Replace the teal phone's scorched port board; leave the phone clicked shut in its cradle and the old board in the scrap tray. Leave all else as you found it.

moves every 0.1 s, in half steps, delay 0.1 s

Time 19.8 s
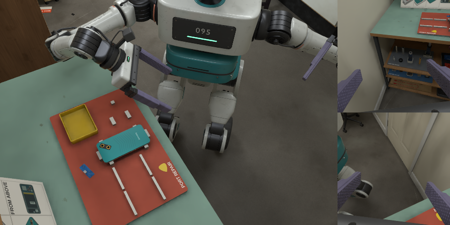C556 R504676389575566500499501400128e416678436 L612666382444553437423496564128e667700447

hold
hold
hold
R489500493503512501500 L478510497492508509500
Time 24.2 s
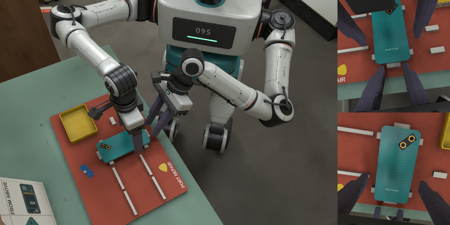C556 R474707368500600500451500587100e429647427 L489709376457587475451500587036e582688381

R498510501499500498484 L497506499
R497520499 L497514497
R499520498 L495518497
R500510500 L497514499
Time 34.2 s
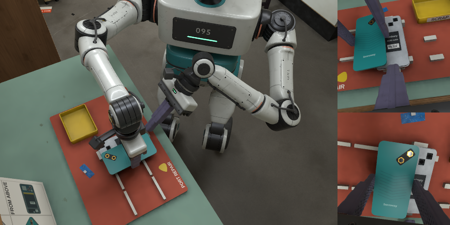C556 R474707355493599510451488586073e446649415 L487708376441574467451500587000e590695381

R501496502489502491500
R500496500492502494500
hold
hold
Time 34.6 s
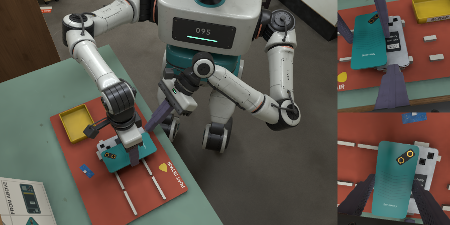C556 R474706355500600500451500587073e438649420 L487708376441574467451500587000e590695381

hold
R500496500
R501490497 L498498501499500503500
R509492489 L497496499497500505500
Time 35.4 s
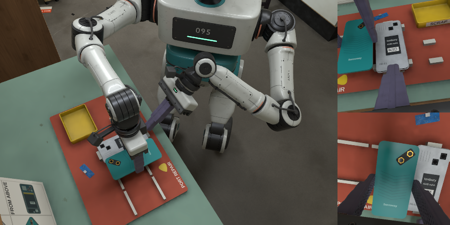C556 R479705347500600501451500587073e446649416 L486707376438570465451500587000e591696382

R541514440496500501500 L495490497493500511500
R532516451 L493492498495500510500
R519524468 L495492497495500510500
R508526485 L496492499495500510500
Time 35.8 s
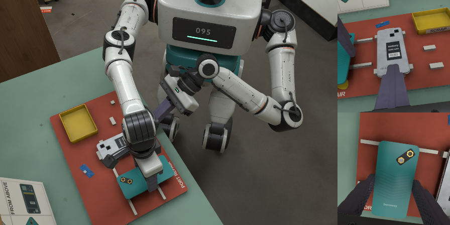C556 R488709336500600500451500587073e468653408 L485705375433563462451500587000e593699382

R503522495 L496494499494500508500
R501514497 L496496499496500506500
R500510500 L497496499
R500508500500500500513 L499498498499500503500
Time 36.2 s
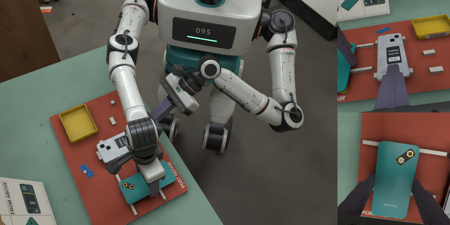C556 R488713334500600499451501587073e470656407 L484704375429558460451500587000e595701383

hold
hold
hold
hold
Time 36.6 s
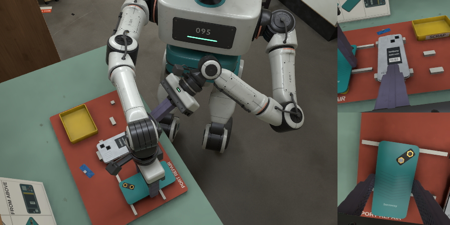C556 R488714334500600499451501587076e470656407 L484703375429557459451500587000e595701383

hold
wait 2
R500494500
R500490500
R500484500
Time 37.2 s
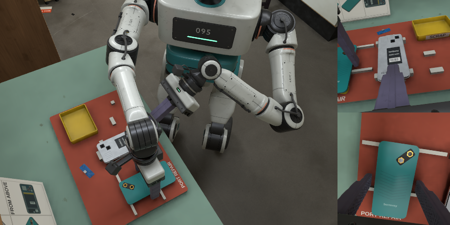C556 R488713334500600499451501587086e470656407 L484703375429557459451500587000e595701383

R501482502
R496478508
R490478514500500500504
R479484530
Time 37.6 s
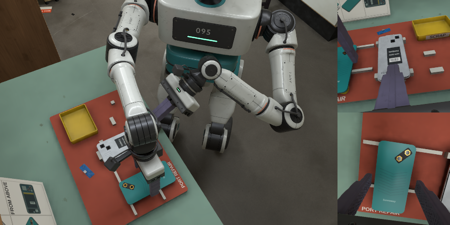C556 R487709335500600499451501587086e470654408 L484703375429557459451500587000e595701383

R469494546
R459496560
R449498576
R444500584
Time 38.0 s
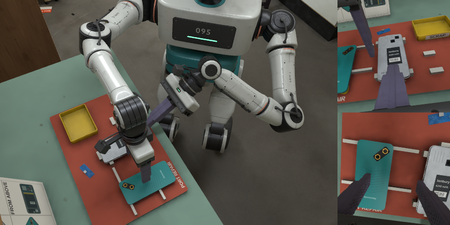C556 R480707346499600498451501587090e451650413 L484703375429557460451500587000e595701383

R446500584504500499500
R454502570
R470506548
R484508527
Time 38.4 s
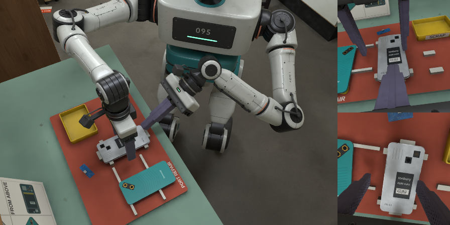C556 R469707363500600499451501587090e430649425 L484703375429557460451500587000e595701383

R493504511
hold
hold
hold
R492502494500500500493 L490500495
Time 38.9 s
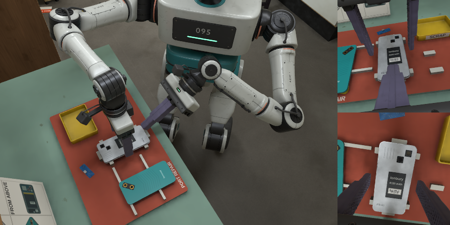C556 R468708365500600500451500587090e427650428 L484703375429557459451500587000e595701383

R481504487 L477500489
R466506480 L457502479
R456506477 L439504470
R461504479 L432510466
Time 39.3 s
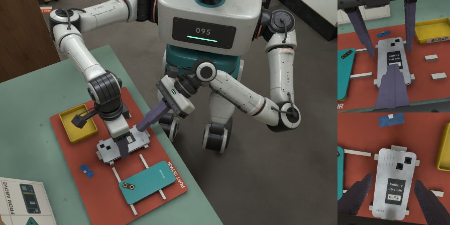C556 R464709362500600500451500587083e427651427 L479704372429557460451500587000e591700383

R474504485 L436514467
R489510493 L454516477
R497516499 L475516487
R500514500 L490516495501502502500
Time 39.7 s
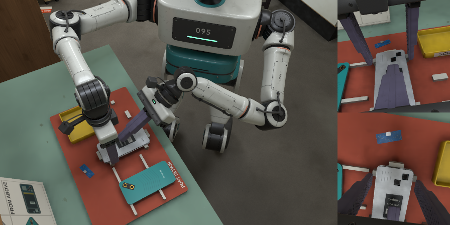C556 R458710359500600500451500587083e427652427 L466706365429558460451500587000e581699384

R500510500500500500500 L497514497
hold
R500504500 L500504500
hold
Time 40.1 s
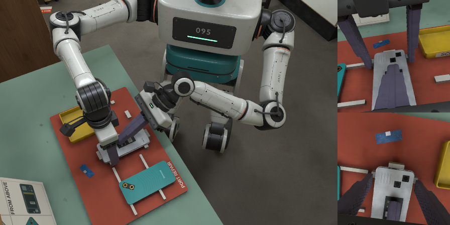C556 R458712359500600500451500587083e427653427 L464709364428557460451500587000e581701384

R500504500500500500479
hold
hold
hold
hold
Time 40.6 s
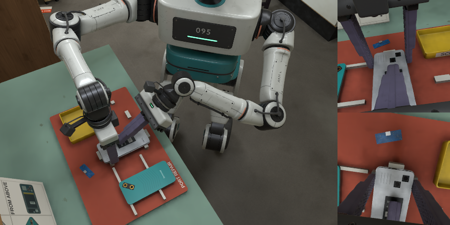C556 R458712359500600500451500587073e427653427 L464709365428557460451500587000e581701385

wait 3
R500500500 L500510500
R500496500e504490499 L500514500
R500492500 L502520499
R499492498 L502524499
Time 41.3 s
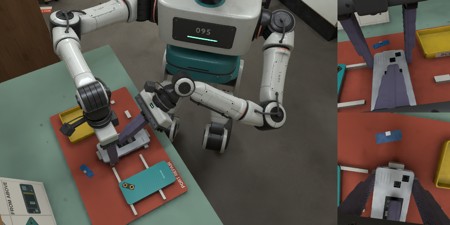C556 R458711359500600500451500587072e427652427 L464709365427556460452500587000e581701385

R499496498 L502528499
R499496498 L502530499
L501532497
R499498498 L503532497
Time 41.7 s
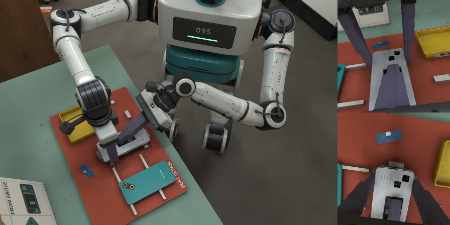C556 R458710359500600500451500587072e427651427 L464709365426554460452500588000e582702385

hold
R499498498
hold
hold
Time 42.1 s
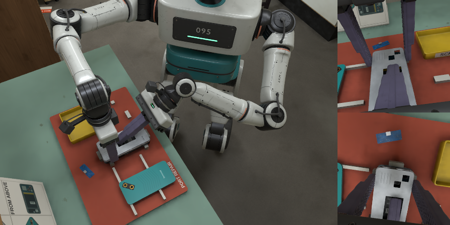C556 R458710359500600500451500587072e427651427 L464709365426554460452500588000e582703385

hold
hold
hold
R497504497
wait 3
L504510499
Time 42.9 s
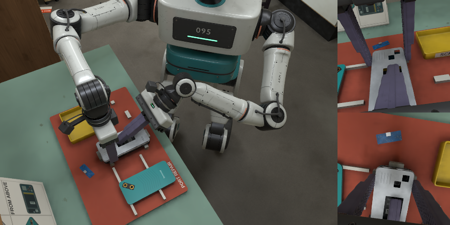C556 R458710359500600500451500587072e427651427 L464709365426554460452500588000e582703385

L506488500
R499500498 L514470504
L523460513
L540472520
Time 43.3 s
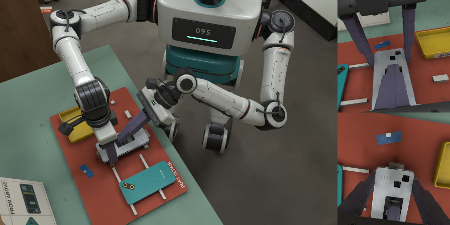C556 R458710359500600500451500587072e428651427 L466705366428557460451500587000e582700384

R499498503 L550486523
R497494511 L535494516
R494492525 L515498506501500497540
R485494549 L507502502501500497540
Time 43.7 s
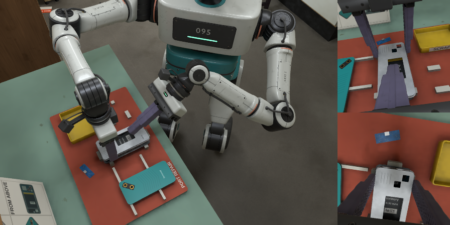C556 R457709360500600500451500587072e427651428 L475702369428557460451500587000e587699383

R479498575 L508502504499500498540
R474498593500500500500 L513502506501500497540
R472500600 L515500506501500497540
R475504595503500501500 L517502507501500497540
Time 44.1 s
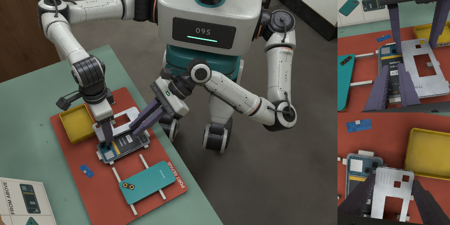C556 R452708377499600498451501587072e416651440 L477702370429559461451500587028e588699383

R477508584503500501500 L519508506501500497527
R486516558 L516512503
R492522528 L508514504
R497522509 L503514503
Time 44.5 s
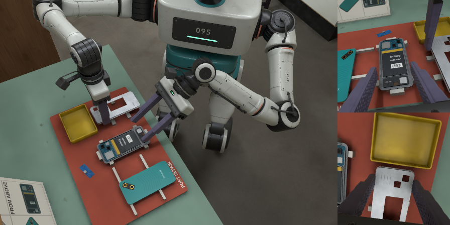C556 R448711392499600498451501587072e407654454 L480703372430560461451500587066e591699383

R499518503 L502512499
R500512500 L500508500
R500508500498500501512 L500506500
hold
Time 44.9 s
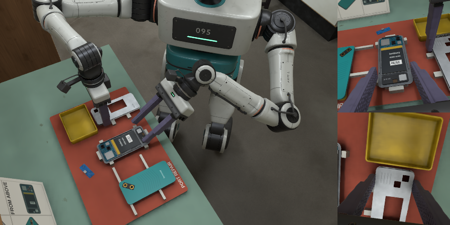C556 R448714393499600499451500587072e407656455 L480706372430560461451500587066e592701383

R500502500500500500500
hold
hold
hold
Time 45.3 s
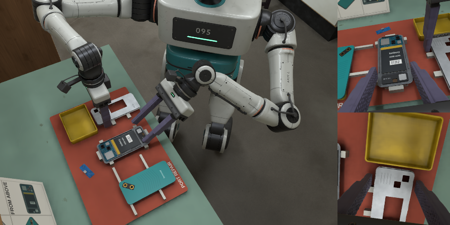C556 R448714393499600499451500587084e406656455 L480706372430560461451500587066e592701383

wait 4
R501498502
hold
hold
hold
R500494500
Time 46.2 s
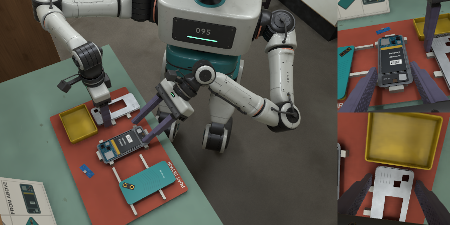C556 R448714393499600499451500587084e406656455 L480706372430560461451500587066e592701383

R500488500
R502480499
R500476500500500500460e504484501
R500474500500500500460
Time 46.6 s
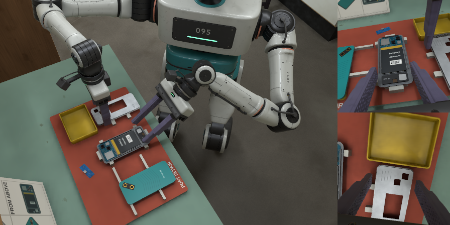C556 R448711393499600499451501587084e407655455 L480706372430560461451500587066e592701383

R503472497497500499460
R514474485487502498500
R522476472476504497500
R528486463470504497460
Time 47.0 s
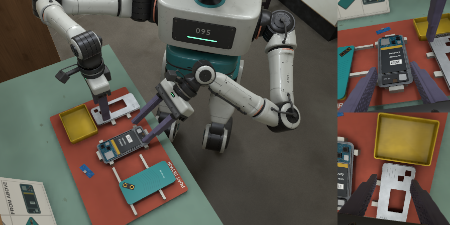C556 R450705391499600492452507587055e407652456 L480706372430560461451500587066e592701383

R531498460467504496460
R533502459466504494460
R532500458464504493461
R533500459465504495500
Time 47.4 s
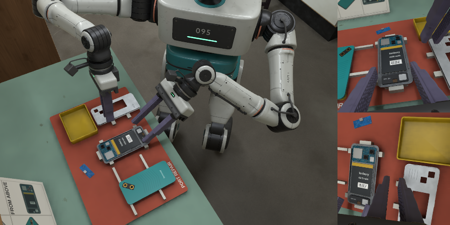C556 R457704382502595467455530584006e406654458 L480706372430560461451500587066e592701383

R531500460465506495500 L500502500
R531498460465506495500 L499510498502498499500
R531498460466504494500 L499518496
R532502462468504494500 L499518498
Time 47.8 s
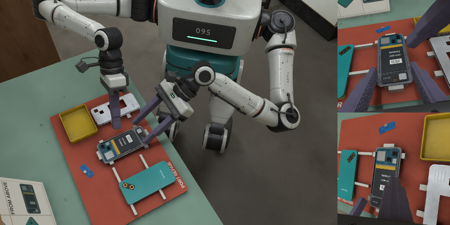C556 R464704373503582443460553575000e405656460 L480707372430560461451499587066e592701383

R530508465471502495500e501508491 L500512500
R522514472480502498500
R513514481491500499500 L500502500
R506512492497500499500
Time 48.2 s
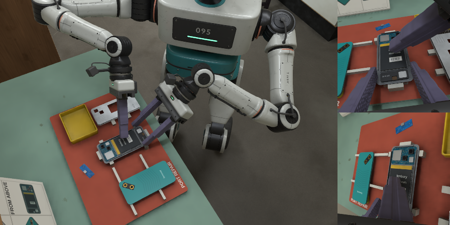C556 R470706366504571430463566565000e405658457 L480709372430560461451499587066e593703384

hold
hold
hold
L500500500499500498460
L500500500499500498460
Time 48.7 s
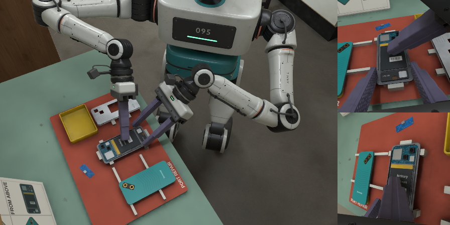C556 R470707366504571429464567565000e405659456 L480710371431560461451500587066e593703384

L500500500500500500460
hold
L500500500500500500460
L500500500500500500490
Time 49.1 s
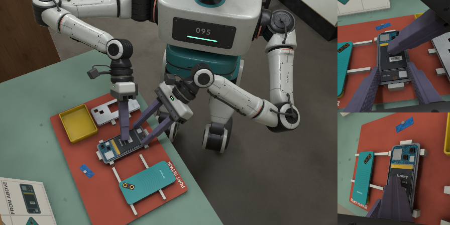C556 R470707366504571429464567565000e405659456 L480710371431561461451500587055e593702384

L500500500500500500490
L500500500500500500490
hold
R500504500
R500508500
R500510500
R500510500
R500510500
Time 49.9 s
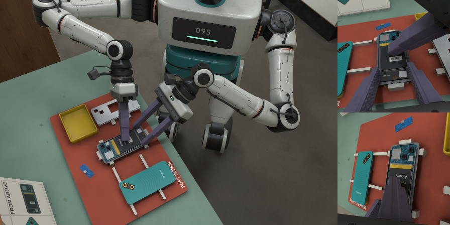C556 R470708366504571429463567565000e405660456 L480710371431561461451500587055e593702384

R500508500
R500512500500500500500 L500498500
R500514500 L500496500
R500518500 L500492500
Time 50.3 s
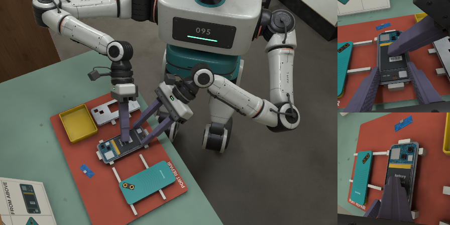C556 R470709366504570429463568564000e405660456 L480710371431561461451500587055e592702384

R500520500 L500490500
R500522500 L499494498
L499494498
L499490498
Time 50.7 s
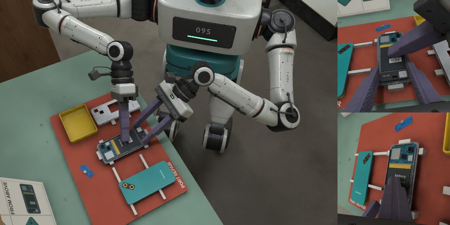C556 R470709366504569428463569563000e405661457 L480708372431561461451500587055e592701384

R500524500 L499488498
L499492498
hold
hold
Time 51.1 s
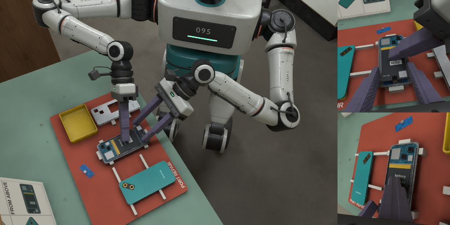C556 R470709366504569427464569563000e405661457 L480706372431561461451500587055e591700383

hold
hold
L499502496
L499504496
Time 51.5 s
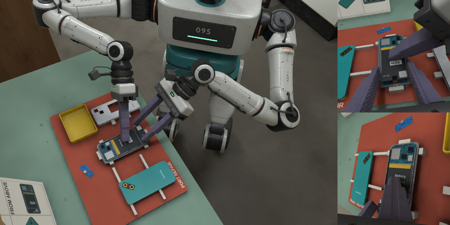C556 R470709366504569428464569563000e405661457 L480706372431561461451500587055e591700383

hold
hold
hold
hold
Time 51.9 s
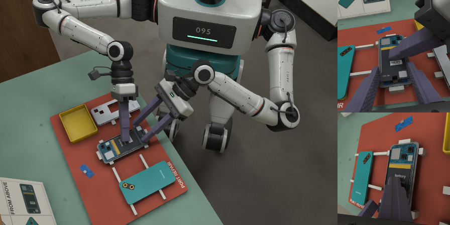C556 R470709366504569427464569563000e405661457 L480706372431561461451500587055e592700383

R500520500 L499498496
R500516500 L501494496
R500512500 L504494486
R500508500 L507496470
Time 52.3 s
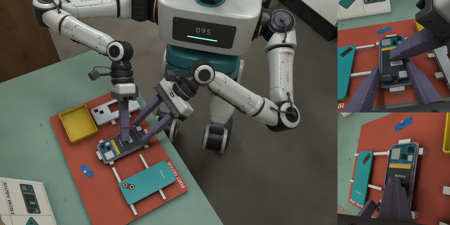C556 R470709366505569428464568563000e405661457 L480705371431561461451500587055e591700383

L514500442
L521500419
L525500405
L528502400
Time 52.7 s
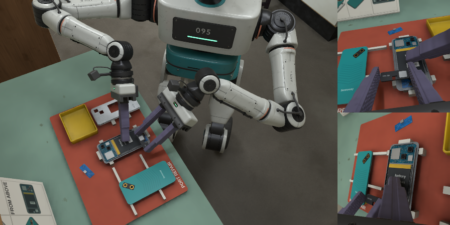C556 R470709366504570429463568564000e405661456 L483705360431561461451500587055e596699383

L528504402
L524508414
L514514442
L508522472
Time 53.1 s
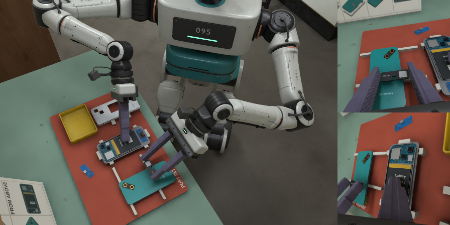C556 R470709366504570429463568564000e405661456 L489706339431561461451500587055e601697382

L503524491500500500500
L501518497
L500514500500500500500
L498510501500500500510
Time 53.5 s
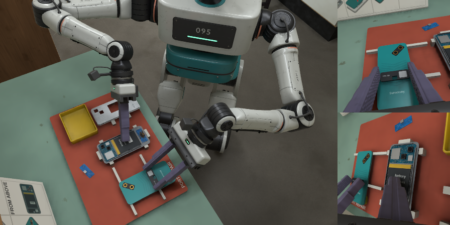C556 R470709366504570429463568564000e405661456 L490710335431561461451500587055e602699383

hold
L500502500
hold
hold
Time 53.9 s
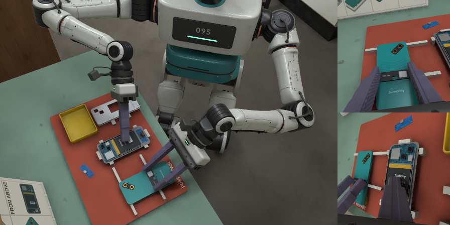C556 R470709366504570429463568564000e405661456 L490711336430561461451500587063e603699383

hold
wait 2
L500498500
L499494498
L499488498
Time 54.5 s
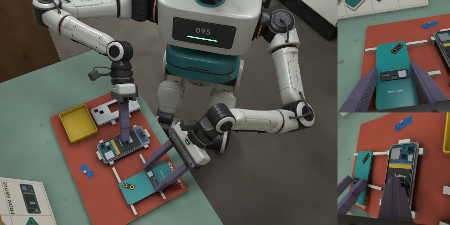C556 R470709366504570429463568564000e405661456 L490710336431561461451500587065e603699383

L498484501
L497480509
L494480521500500500460
L487486549500500500460
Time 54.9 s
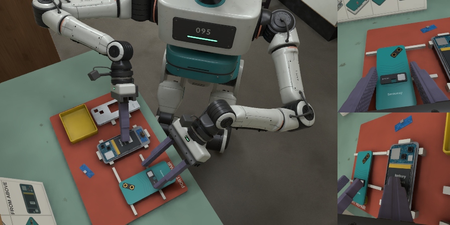C556 R470709366504570429463568564000e405661456 L490707337431561461451500587065e602698383

L482494578500500500460
L477500596
L475502601501500497470
L475502597
